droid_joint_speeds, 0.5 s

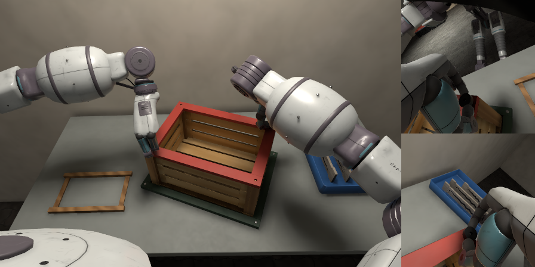R joints 130 35 -84 97 59 -110 106, 833 -161 185, 0 2 -100, 61 -79 -1, 11, tips 24 35 133, 27 78 135, 9 55 79. L joints -39 131 82 103 137 -93 -93, 615 171 185, 1 -2 -100, 84 54 0, 11, tips 24 -36 133, 26 -78 135, 9 -56 79. Torso joints 284. Base. Camera 191 -175 764, 65 27 -71, 36 -93 -3

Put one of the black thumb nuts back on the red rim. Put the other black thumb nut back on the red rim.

[0.52, -0.43, -0.91, -0.68, 1.26, -0.11, 1.54, 1.00, 0.000, 0.000, 0.000, 0.000, 0.000, 0.000, 0.000, 0.000, 0.000, 0.14, 0.31, -0.17, 0.05, -0.28, -0.62, -1.37, 1.00, 0.000, 0.000, 0.000, 0.000, 0.000, 0.000, 0.000, 0.000, 0.000, -0.001, 0.000, 0.000, 0.000]
